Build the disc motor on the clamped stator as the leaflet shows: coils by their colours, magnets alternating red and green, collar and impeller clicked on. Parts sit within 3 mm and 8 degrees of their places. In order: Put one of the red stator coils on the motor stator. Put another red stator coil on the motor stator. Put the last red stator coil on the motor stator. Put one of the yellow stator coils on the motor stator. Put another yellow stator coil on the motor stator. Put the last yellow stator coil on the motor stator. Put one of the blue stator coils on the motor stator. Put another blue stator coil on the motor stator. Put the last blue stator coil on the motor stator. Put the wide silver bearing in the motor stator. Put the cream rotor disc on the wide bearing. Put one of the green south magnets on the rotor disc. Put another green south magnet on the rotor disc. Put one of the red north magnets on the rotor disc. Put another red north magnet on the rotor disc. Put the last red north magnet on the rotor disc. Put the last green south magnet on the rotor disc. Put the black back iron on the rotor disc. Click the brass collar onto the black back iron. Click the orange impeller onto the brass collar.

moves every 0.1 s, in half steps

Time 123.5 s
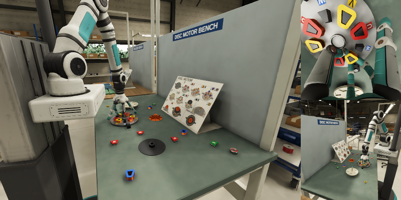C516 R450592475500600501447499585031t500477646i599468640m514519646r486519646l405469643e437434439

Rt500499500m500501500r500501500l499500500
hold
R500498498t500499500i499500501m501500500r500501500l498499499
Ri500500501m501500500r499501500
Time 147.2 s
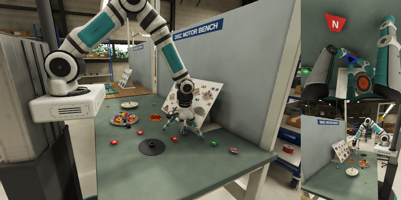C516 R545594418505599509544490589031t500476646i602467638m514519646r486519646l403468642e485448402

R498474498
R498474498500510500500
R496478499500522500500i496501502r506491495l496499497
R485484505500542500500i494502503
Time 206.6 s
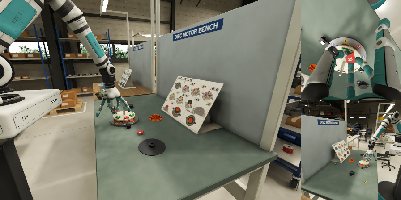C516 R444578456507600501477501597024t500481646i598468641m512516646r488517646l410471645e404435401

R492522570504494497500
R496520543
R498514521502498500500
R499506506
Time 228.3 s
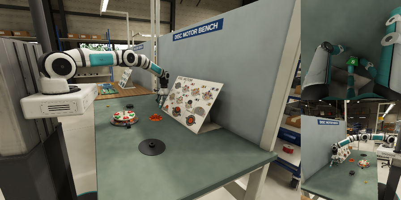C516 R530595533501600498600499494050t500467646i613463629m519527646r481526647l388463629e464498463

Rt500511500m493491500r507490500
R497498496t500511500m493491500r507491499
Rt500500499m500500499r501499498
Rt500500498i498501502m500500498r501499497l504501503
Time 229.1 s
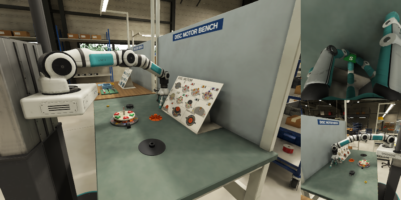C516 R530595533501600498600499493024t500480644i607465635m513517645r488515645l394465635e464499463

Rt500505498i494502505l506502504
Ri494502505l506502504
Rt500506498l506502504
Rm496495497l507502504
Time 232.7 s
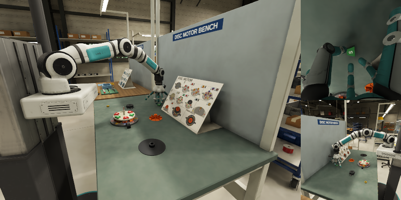C516 R519589536499600500494500400045t500470646i612463629m518525647r482524646l387464629e460485464

R500504502502526498500
R498502498502514498500
hold
R500498498500500500500
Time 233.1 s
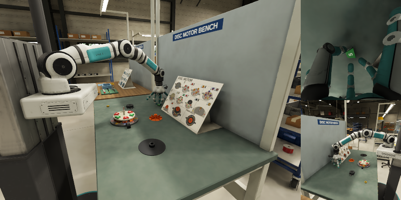C516 R520591536500600500481500402045t500470646i612463629m518525647r482524646l387464629e460486464

hold
hold
R497512496
R499526494500502500500t500504500m498497500r502497500
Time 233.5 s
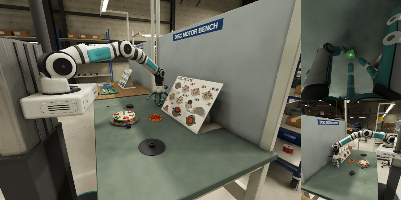C516 R520592536500600500481500402045t500470646i612463629m518525647r482524646l387464629e460487465

R499524496t500507500m496494500r504494500
Rt500510500m494491500r506492500
R498498498t500502500m499499500r501499500
Rt500504498i498501502m497496498r503497498l502501502
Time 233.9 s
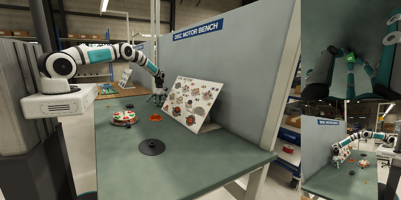C516 R520595536500600500480500402029t500478647i612463629m513518647r487518647l387464629e460489465

Rt500502500i501500500m498498500r501498500l500500499
Rt500504500m497496500r502497500l499500499
Rt500498501m501501501r499501501
Rt500501499i499501501m499499499r501499499l500500501
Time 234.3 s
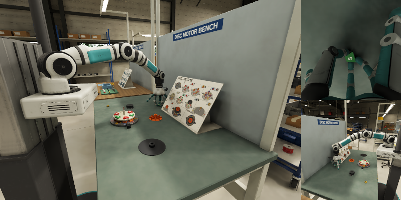C516 R520595536500600500480500402027t500479647i612463630m513517647r487518647l387464629e460489465

R497496496t500505497i497501502m497496497r503496497l504501504
R497490496t500508496i494502505m496494496r504495496l506502505
R500480498t500506497i494502505r504495497l506502505
R497472496500498500500t500507497i495501504m496495497l506502505
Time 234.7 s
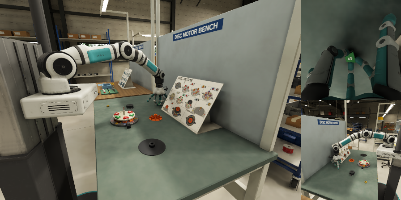C516 R520593536500600500480500402025t500480645i604466637m512516645r488517645l392465634e460488465

R495466495500486500500i497501502m496496498r504495498l506502505
R492462491500470500500t500506497l506502505
R480456479500450500500l506502504
R463454462500432502500i497501502r505494497l506502504
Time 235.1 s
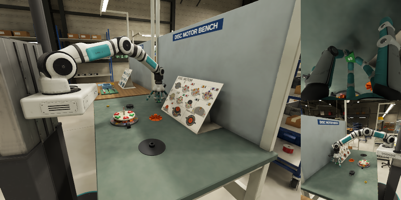C516 R518586534500600500503500400024t500481645i600467639m512516646r487517646l399467639e459479463

R446456447500420502500i496501503l505501503
R435462434498418502500i496501503l505501503
R426468426498418502500i498501501
R423472420498420502500i502500499l503501502
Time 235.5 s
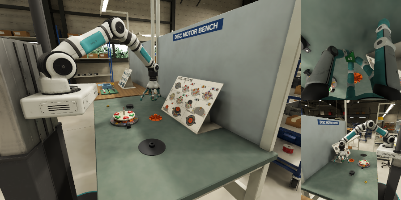C516 R504578521499600499560500420024t500480645i597468642m512516646r487517646l405469643e451458456

R420476417496420503500
R418482415496420503500
R416488413496418503500
R415492412494418503500i501499499m495497497r505494496
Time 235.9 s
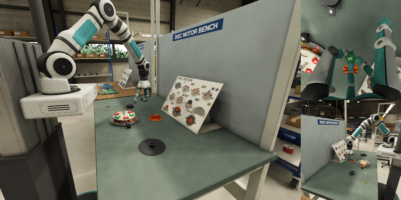C516 R487574503499600497595500470024t500480645i599468641m512516646r487517646l406469644e441441446

R413500412494418501500
R410508417496416501500
R407514423494418501500
R409518433494424499500
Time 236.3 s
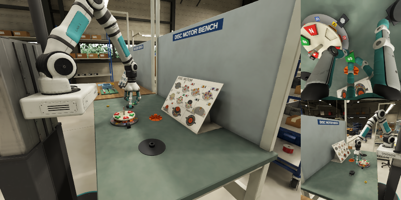C516 R467576485502600494595500532024t500480645i597468642m511516645r487517646l406469644e431432438

R418520450496436499500
R433520463498450500500
R457518475498466500500m496497498l499500499
R477514486498480500500
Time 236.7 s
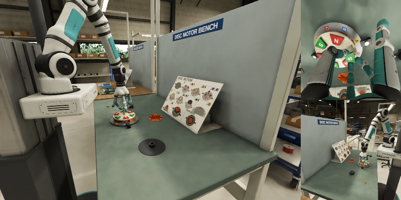C516 R453581477506600494575500566024t500480645i596468642m511516645r487517646l406469644e425429436

R491508494
R497502496500498500500l502501501
hold
hold
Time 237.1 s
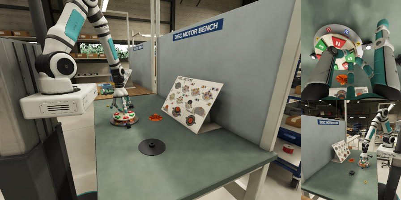C516 R452582476506600493572500569024t500480645i596468642m511516645r487517646l408470644e425430437

Rm496498498r506494496l502501501
hold
hold
R500500500l502500501
hold
R500498498
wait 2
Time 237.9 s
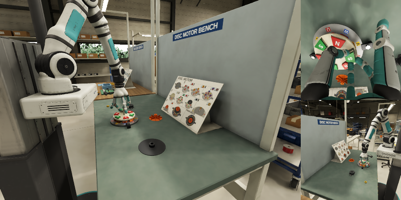C516 R452582476506600493572500569024t500480645i597468642m512516645r487517646l410471645e425430437

R499500496502500500500
R497506496506500497500
R497508496
R498508498
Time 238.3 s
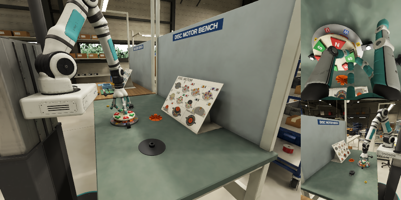C516 R452584476507600496572498569024t500480645i597468642m512516645r487517646l410471645e425430438

R500506498502500500500
R500506498
R499504496
hold
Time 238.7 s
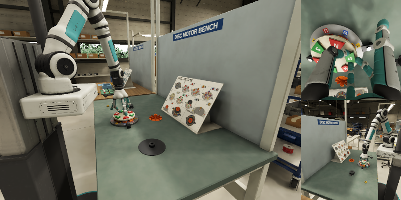C516 R452585476507600496572497569024t500480645i597468642m512516645r487517646l410471645e426431439

hold
Rt500504498m497498499r505495497
Rt500501500i501500500m499499500r502498499
R500496498t500499500m500501500r500501500
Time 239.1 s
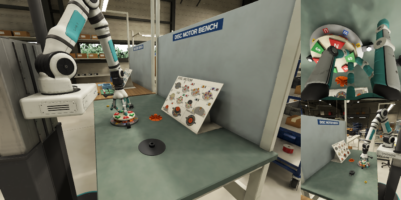C516 R452585476507600496572497569025t500479646i597468642m512516646r487517646l410471645e426431439

hold
Rm500501500r499501500
Rt500499500i499500501m501501500
Rt500494500i507497495m504505500r497504500l489496493
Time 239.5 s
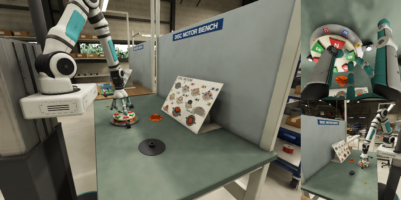C516 R452585476507600496572497569028t500479645i597468642m512518646r486518646l410471645e426431439

R500496498t500491501i510497493m505507501r496506501l487496492
R500486498i511497492m505506501l487496492
R499472496i508498493l488496491
R503450491500502500500i507498494r499502500l489497492
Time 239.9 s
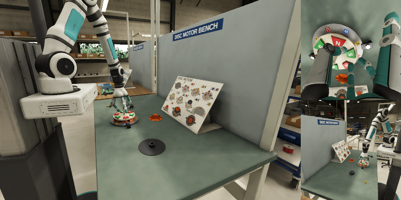C516 R452581476507600496572497569043t500470646i608465633m518524647r483524647l394465635e425429436

R509432480500508500500t500499500i505498495l492497493
R524430455500522500500
R540438430500536502500l498499498
R553454409501548504500i503499497
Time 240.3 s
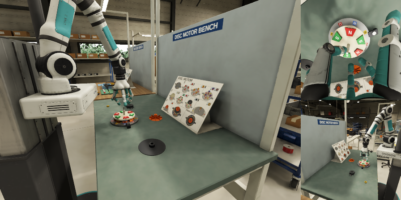C516 R458567464506600496585497553044t500470646i609464633m518524647r483524647l388463630e420422420

R559470396502554502500
R560488392502554502500i504499496
R560502390500552502500
R559516388500548502500i503499497
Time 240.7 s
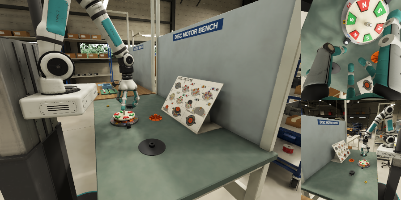C516 R471565441502600497599499516044t500469646i610464632m518524647r482524647l388463629e420420409

R560526390500544500500
R560534392500542500500
R560538394500542500500
R560544394500540498500
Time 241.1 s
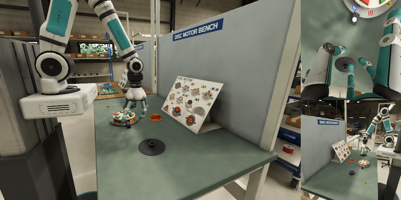C516 R484573418500600498599500483044t500469646i611464631m518524647r482524647l388463629e431422406

R563548395500538498500
R562550402502538498500
R559550408502538498500
R549546424500534498500
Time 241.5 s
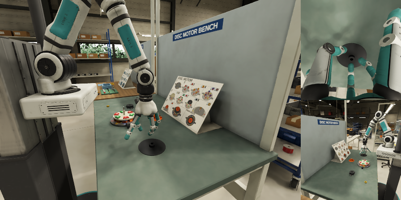C516 R497583397500600500590501456044t500469646i611464631m518524647r482524647l388463629e448429399

R538540440500528500500
R524528461498520498500
R511518480498514498500
R503508493500508498500
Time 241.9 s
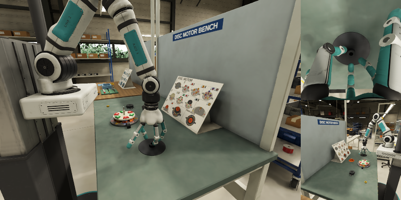C516 R502589390500600500583500444044t500469646i611464631m518524647r482524647l388463629e456435394

hold
R500500498
hold
R498504498t500501500i502500498m499498500r501498500
R498518498t500505500m496496500r503495500
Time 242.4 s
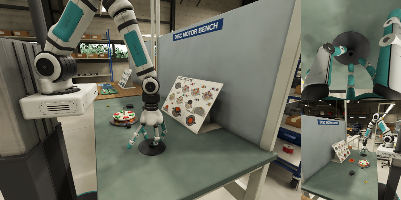C516 R502589390500600500583500444044t500470646i611464631m518524647r483524647l388463629e457435394

R500534500498500502500t500508500m495493500r505493500
R500526500t500510500i502499498m493491500r506491500
R500510498t500505500m497495499r503495499
Rt500505500m497496499r503496499
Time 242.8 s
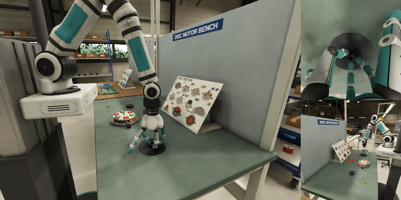C516 R502595390499600499583500444025t500478647i611464631m512516647r488516647l388463629e461439394

R498500498t500504498m498497498r502497498
Rt500511494i499500501m494492495r506492495l505502504
Rt500517489i496501504m490487491r509487491l506502505
Rt500517490i493502506m490487491r510487491l506502505
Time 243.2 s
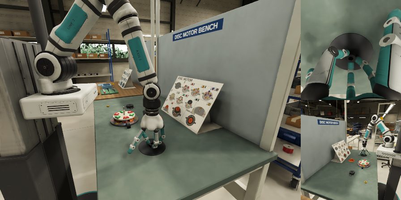C516 R502595390499600499583500444022t500481646i610464632m511515646r489515646l391464632e461439394

Ri493502506m490486491l506502505
R498494500i494502505l506502505
R498490500i495502504l506502504
R498480498m490487491l506502504
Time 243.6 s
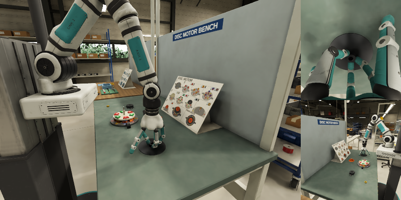C516 R502594390499600499583500444021t500481646i602467638m511515646r489515646l398467638e461439394

R498468498l506502504
R495456507500496500500i499500501l506502504
R487444521500490500500l507502504
R474438545500482500500
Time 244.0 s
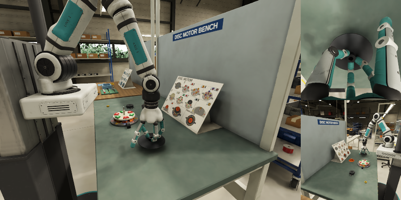C516 R501586392499600499585500447021t500481646i600468640m511515646r489515646l405469642e453433395

R460438570500476500500l505502502
R449442588502472500500
R444448597502470500500
R441454600500466500500
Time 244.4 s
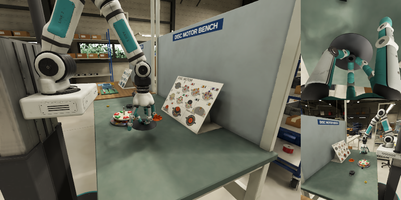C516 R491574411500600499594499465021t500481646i600467640m511515646r489514646l410471644e437424403

R439460600500462502500
R435466601502458502500
R433472601502454502500
R430478600502456502500
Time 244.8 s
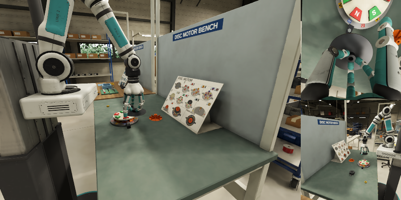C516 R477566433501600498600499496021t500481646i600467640m511515646r489514646l410471644e424421408

R428484600502458502500
R430488596502462502500
R435494591502466502500
R446504575502468502500
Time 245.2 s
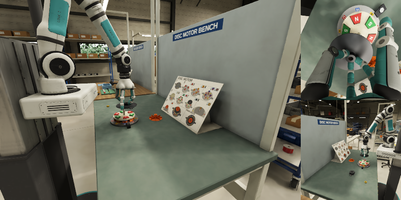C516 R462564455501600498597499525021t500481645i600467640m510515646r489514646l410471644e418420412

R459512556503470504500
R478516534505476503500
R491516516502482502500
R496508503
